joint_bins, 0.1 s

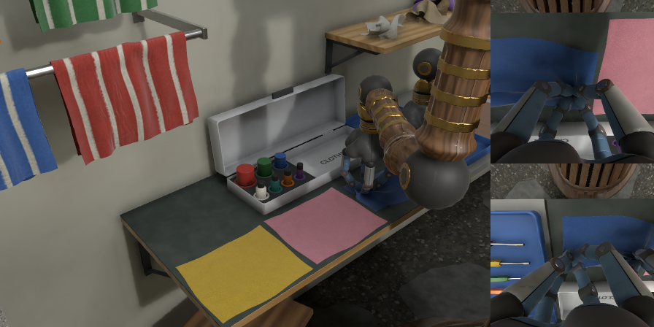R joints -11 -17 -6 114 -2 -97 -28, 388 -134 834, 0 0 -100, 71 70 1, 0, tips 0 -6 182, 13 0 171, 0 7 182, -11 2 173. L joints -69 -10 32 102 5 -94 -8, 416 39 800, 0 0 -100, -70 71 0, 6, tips 0 13 174, 12 2 173, 0 -12 173, -14 0 173. Torso joints 567. Base. Camera -261 929 1541, 70 -50 -52, -60 -80 -5

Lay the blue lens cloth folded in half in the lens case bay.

128 128 128 128 128 128 128 0 128 128 128 128 128 128 128 128 128 128 128 128 128 128 128 129 128 127 128 0 128 128 128 128 128 128 128 128 128 128 128 128 128 128 128 128
